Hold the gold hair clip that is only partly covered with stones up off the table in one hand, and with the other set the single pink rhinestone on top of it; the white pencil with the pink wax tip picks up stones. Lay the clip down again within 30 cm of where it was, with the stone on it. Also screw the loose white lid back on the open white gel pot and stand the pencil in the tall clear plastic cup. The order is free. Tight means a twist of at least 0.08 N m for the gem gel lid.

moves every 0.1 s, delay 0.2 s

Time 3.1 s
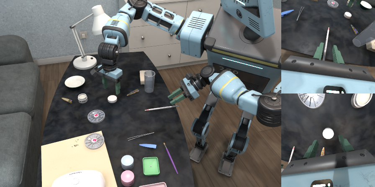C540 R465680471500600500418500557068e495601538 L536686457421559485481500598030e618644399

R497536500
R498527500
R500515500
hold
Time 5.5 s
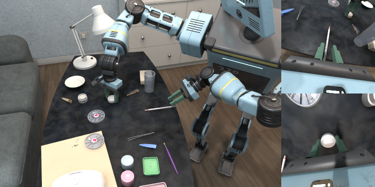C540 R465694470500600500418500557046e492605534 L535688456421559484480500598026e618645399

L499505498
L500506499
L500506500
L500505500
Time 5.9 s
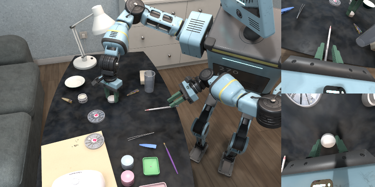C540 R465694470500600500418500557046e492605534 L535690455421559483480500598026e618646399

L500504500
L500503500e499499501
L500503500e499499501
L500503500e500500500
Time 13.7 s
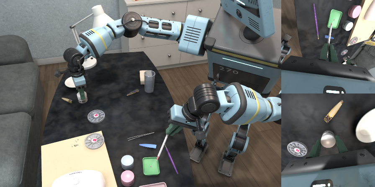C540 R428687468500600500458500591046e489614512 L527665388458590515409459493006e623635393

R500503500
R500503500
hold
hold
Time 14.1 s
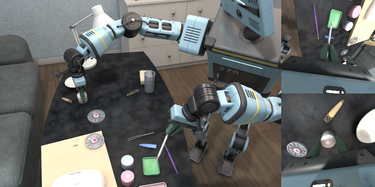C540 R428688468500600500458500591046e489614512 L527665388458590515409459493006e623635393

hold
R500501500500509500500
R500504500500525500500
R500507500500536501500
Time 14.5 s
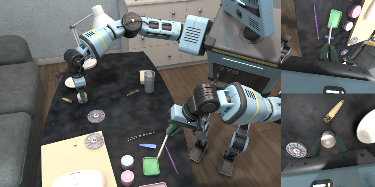C540 R428688468500600500458500591046e489614512 L527665388458590515409459493006e623635393

R500507500499540501500
R500510500499540500500
R500512500500540500500
R500514500500540500500
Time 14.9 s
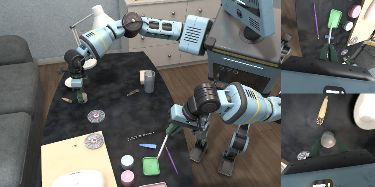C540 R428689468499600500503500600046e489614511 L527665388458590515409459493006e623635393

R500515500500540500500
R500516500499539500500
R500516499499540500500
R500516499499540500500
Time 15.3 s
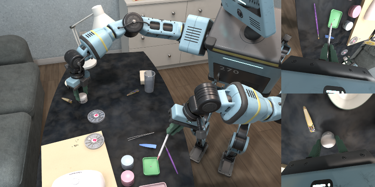C540 R428689468499600501558500581046e489613509 L528665388458590515409459493006e623635393

R500516499499540500500
R500517499499540500500
R499516499499540500500
R499516499500541500500
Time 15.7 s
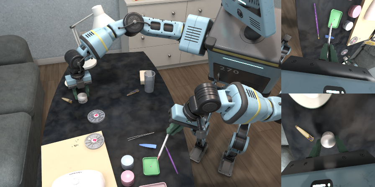C540 R428689468500600500596500529046e490611507 L528665388458590515409459493006e623635393

R499516499500540500500
R499517500500540500500
R499517500500540501500
R499516500500540501500
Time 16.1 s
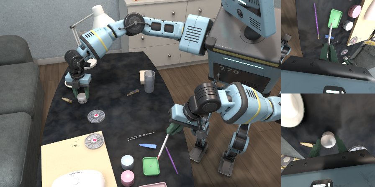C540 R428689468500600500597500477046e490611505 L528665388458590515409459493006e623635393

R499517500500540500500
R499517500500540500500
R499517501500540500500
R498517501500540500500
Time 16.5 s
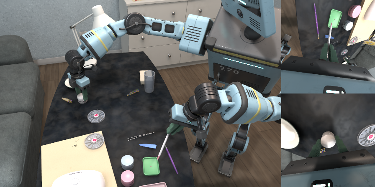C540 R428690468500600500568500427046e491609503 L528665388458590515409459493006e623635393

R498517501500540500500
R498517501500540500500
R498517502500540500500
R498517502500541500500
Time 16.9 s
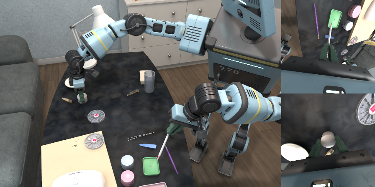C540 R428690468499600500516500401046e492608500 L528665388458590515409459493006e623635393

R498517502500541500500
R498517502500540500500
R499518503500537500500
R499517503500533500500
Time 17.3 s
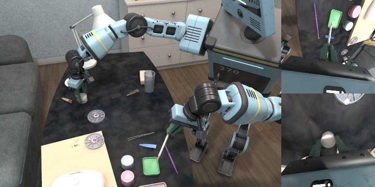C540 R428690468500600500458500409046e493608497 L528665388458590515409459493006e623635393

R499517503500530500500
R499518503500528500500
R499518503500528500500
R499518503500527500500
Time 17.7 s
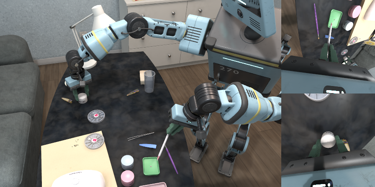C540 R428690467499600500417499445046e494607495 L528665388458590515409459493006e623635393

R499518503501528500500
R498502500500500500500
hold
hold
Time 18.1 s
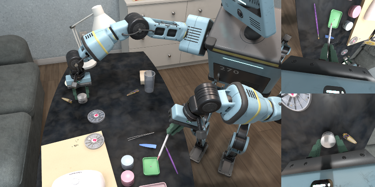C540 R428690467499600500403499476046e495607493 L528665388458590515409459493006e623635393

hold
hold
hold
hold
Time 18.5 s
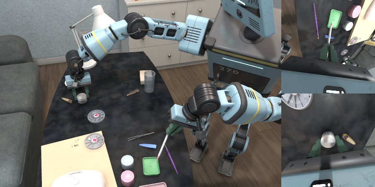C540 R427690467499600500406499467046e495607494 L527665388458590515409459493006e623635393

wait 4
L498501499
L497502497
L496502497
L496502497
L496502497
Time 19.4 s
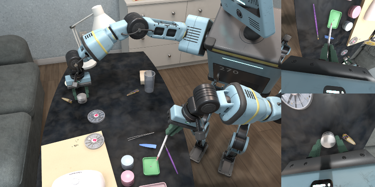C540 R427690467499600499406499467046e495607494 L527665388458590515409459493006e623635393

L496502497
L496503497
L496503497
L496502497
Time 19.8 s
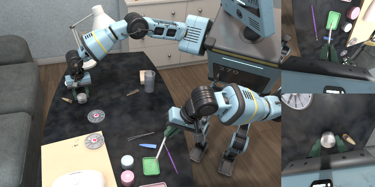C540 R427690467499600499406499467046e495607494 L525666386458590515409459493006e621634395

L497502497
L497503498
L498504499
L498503500
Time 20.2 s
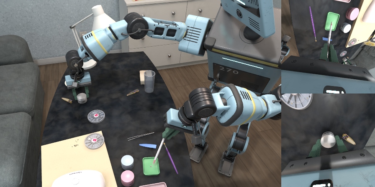C540 R427690467499600499406499467046e495607494 L524667385458590515409459493006e619633397

L498503500
L498503501
L498503501
hold
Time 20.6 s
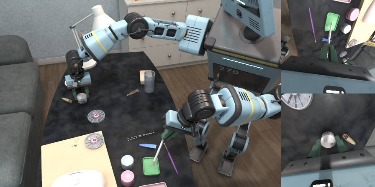C540 R427690467499600499406499467046e495607494 L523668385458590515409459493006e619634397

L499502500
L499503500
L498503500
L498502501
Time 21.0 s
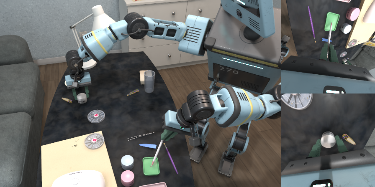C540 R427690467499600499406499467046e495607494 L523669385458590515409459493006e618634398

L498502501
L499503500
L499503500
R500500500 L500500500
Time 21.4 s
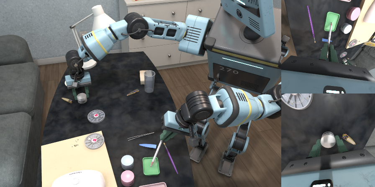C540 R427690467499600499406499467046e495607494 L522670386458590515409459493006e618634398

hold
hold
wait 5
L500498500
L500495500
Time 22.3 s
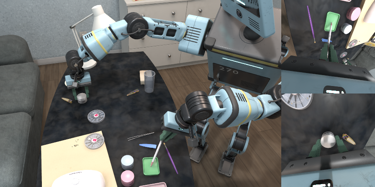C540 R427690467499600500406499467046e495606494 L522670386458590515409459493006e617634398

L500493500
L500492500
hold
L500498500
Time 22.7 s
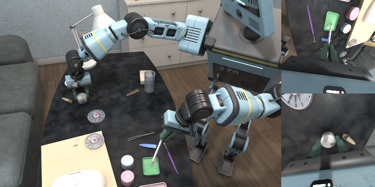C540 R427690467499600499406499467046e495606494 L522668386458590515409459493006e617633399

hold
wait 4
R500500500500500500516
hold
hold
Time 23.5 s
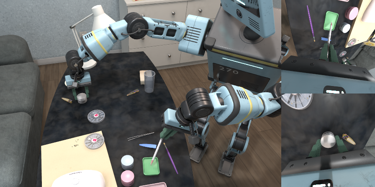C540 R427690467499600500406499467046e495606494 L522667386458590515409459493006e617632399

hold
R500492500
R499477500500499501500e500488510
R494473499502490503500e501489514
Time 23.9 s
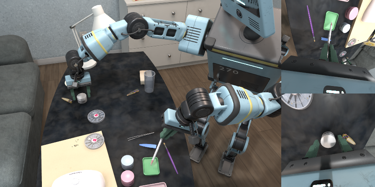C540 R427690467499600500406499467062e495606494 L522667385458590515409459493006e617632399

R486483500505477507500e498498512
R478496500507469510500e495507507
R473504500509466511500e496512501
R474508500510466510474
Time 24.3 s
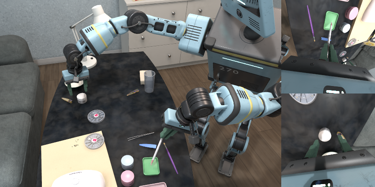C540 R423681467492600503416494447062e494603498 L522667386458590515409459493006e617632399

R476510500511469509500
R480511500510474508500
R486511499509479506500
R492509500506486504500
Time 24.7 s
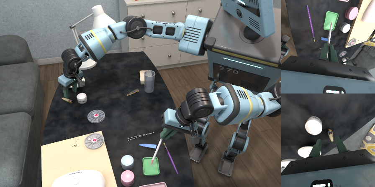C540 R413685467474596510451496413038e493609497 L522667386458590515409459493006e617632399

R497504500503494502500
hold
hold
hold
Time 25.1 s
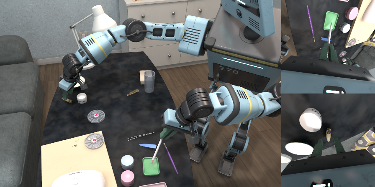C540 R410688467468594512466500406036e493612495 L522667386458590515409459493006e617632399

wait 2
R500501499500500500495
R501503498
R502505497
R502505497
R502504497
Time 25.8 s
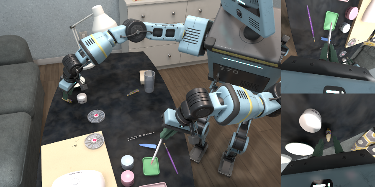C540 R410688467468594512466500406031e493612494 L522667386458590515409459493006e617632399

R501504497
R501505497
R501506498
R501506499
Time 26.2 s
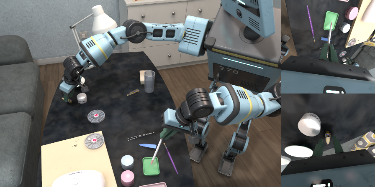C540 R411690466468594512466500406031e493613493 L522667386458590515409459493006e617632399

R500505500
R500504500
R500504500
R500504500
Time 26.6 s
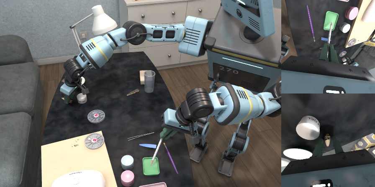C540 R411693465468594512466500406031e493614493 L522667386458590515409459493006e617632399

R500504500
R500504500
R500504500
R500503500
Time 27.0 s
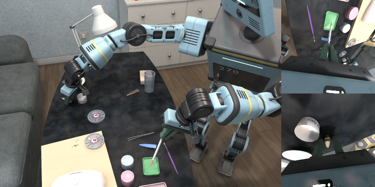C540 R411694465468594512466500406031e493615492 L522667385458590515409459493006e617632399

R500500500
hold
hold
hold
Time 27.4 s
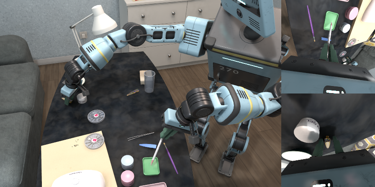C540 R411695465468594512466500406031e493616492 L522667386458590515409459493006e617632399

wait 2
R500500500500500500496
hold
R500500500500500500496
hold
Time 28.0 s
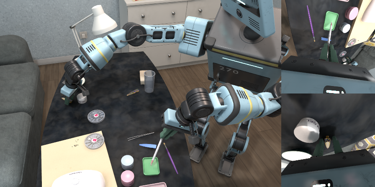C540 R411695465468594512466500406027e493616492 L522667385458590515409459493006e617632399

R500500500500500500496
hold
R500500500500500500496
hold
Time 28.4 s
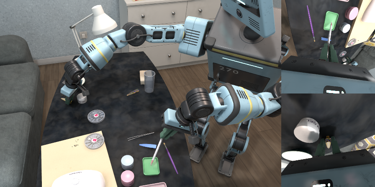C540 R411695465468594512466500406020e493616492 L522667385458590515409459493006e617632399

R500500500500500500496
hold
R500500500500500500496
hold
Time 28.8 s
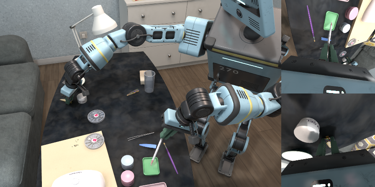C540 R411695465468594512466500406016e493616492 L522667386458590515409459493006e617632399

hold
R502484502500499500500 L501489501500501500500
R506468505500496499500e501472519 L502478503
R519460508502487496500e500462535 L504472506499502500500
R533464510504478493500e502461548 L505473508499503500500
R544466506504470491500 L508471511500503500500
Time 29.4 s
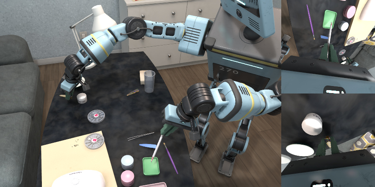C540 R413686466468594511470501405016e493610496 L522661386459590515409459494006e617630399

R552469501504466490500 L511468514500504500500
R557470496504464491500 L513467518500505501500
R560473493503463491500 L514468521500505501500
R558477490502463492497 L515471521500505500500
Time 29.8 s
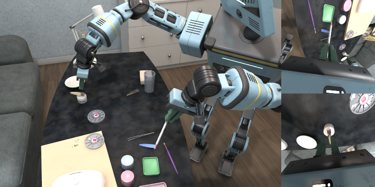C540 R432671468476597504515508401012e496593516 L526648391459590517409459500006e619625397

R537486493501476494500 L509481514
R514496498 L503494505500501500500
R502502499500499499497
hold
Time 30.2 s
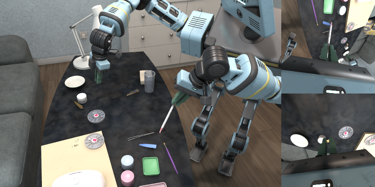C540 R451663466484599498554507416009e501586529 L531638399459589519409458505006e623621394

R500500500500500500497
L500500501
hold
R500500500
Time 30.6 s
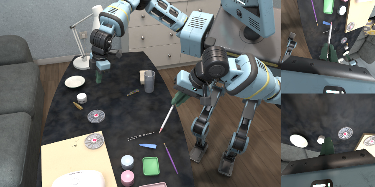C540 R451663466484599498555507417000e501586529 L531638399459589519409458505006e623621394

R500500500500500500526
R497502499502506503500
R493504498504514506500
R488507496506522510500e502495471
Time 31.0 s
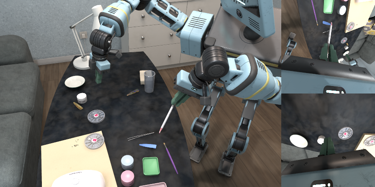C540 R451664466484599498554507416008e501586528 L531638399459589519409458505006e623621394

R483511494506527514500e497504468
R479514493506529516500e493513467
R478515492505529518500e491519466
R478516491503528520500e491523466
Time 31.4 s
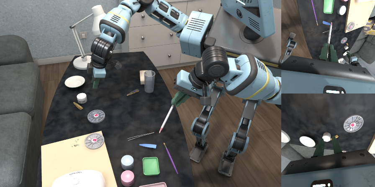C540 R446668464470594515521521405026e501585517 L531638399459589519409458505006e623621394

R478516491502528521500e492527465
R478517492501527522500e493531466
R479518492500525524500e494535467
R481519492499522525500e494540470
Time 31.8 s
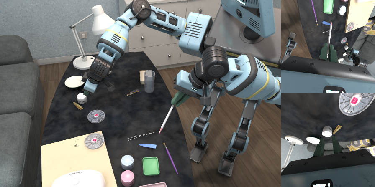C540 R436675460455582535473525407026e497595502 L531638399459589519409458505006e623621394

R483519492499520524500e497542473
R486518495498517521500e498539476
R491516497498512517500e500532482
R496510499499507511500e500520491
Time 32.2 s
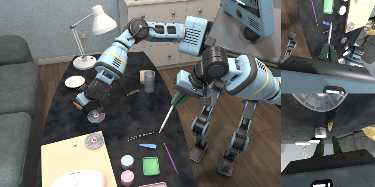C540 R428683456444564552438509422026e495611489 L531638399459589519409458505006e623621394

R499504500e500508495
R500501500
hold
R500501500
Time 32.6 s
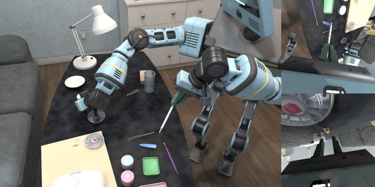C540 R427687456441557557431500428026e495620484 L531638399459589519409458505006e623621394

hold
hold
hold
hold
hold
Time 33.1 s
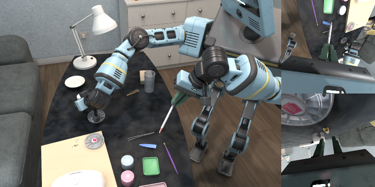C540 R427687456441558556431500427026e495620484 L531638399459589519409458505006e623621394

hold
R500502499
R501505499500501500500e499508500
R501506499e498510500
R500506500500501500500e499508500
R500506499500501500500
R501506499
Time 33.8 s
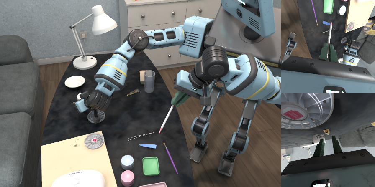C540 R427688456441558557431500428026e495622484 L531638399459589519409458505006e623621394

R501505499500501500500
R500505500
R500505500
R500505500
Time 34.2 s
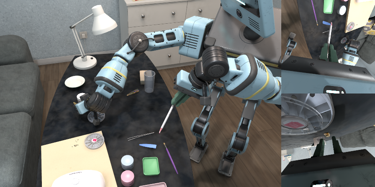C540 R427691455442558558430500429026e495625483 L531638399459589519409458505006e623621394

R500504500
R500504500
R500503500
R500503500
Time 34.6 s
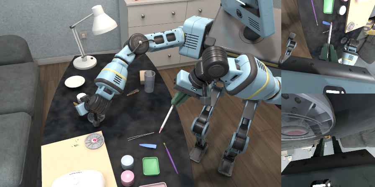C540 R427693455442558558429500429026e495626482 L531638399459589519409458505006e623621394

R500503500
R500504500
R500505500
R500500500
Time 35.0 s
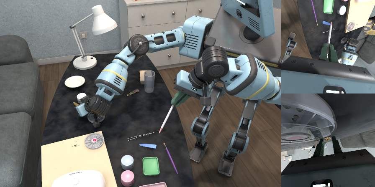C540 R427694455442558558429500429026e495627482 L531638399459589519409458505006e623621394

hold
hold
hold
hold
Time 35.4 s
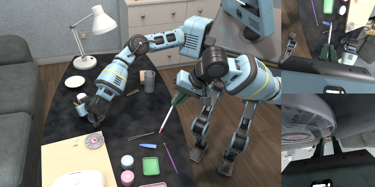C540 R427694455442558558429500429026e495627482 L531638399459589519409458505006e623621394

hold
R500498500
R500496500500500500495
R500496500
R500498500500500500495
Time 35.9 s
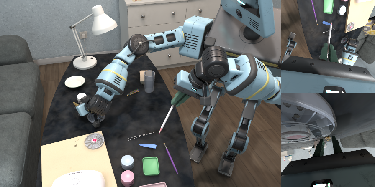C540 R427694455442558558429500429026e495627482 L531638399459589519409458505006e623621394

hold
hold
R500500500500500500495
hold
